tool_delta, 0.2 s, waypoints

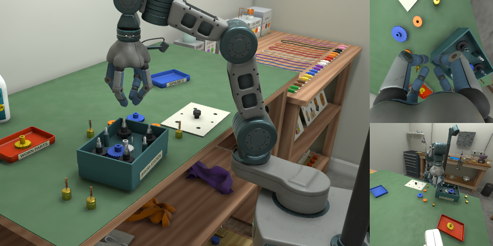R -128 458 1082, -1 100 -1, -37 -1 -93, 25, tips 0 -22 157, 21 0 157, 0 22 157, -21 0 157. Base. Camera 1653, 2 44 90, 100 -5 0

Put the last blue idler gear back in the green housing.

R485455523500500500501t500500500i500500500m500500500r500500500 B500500500
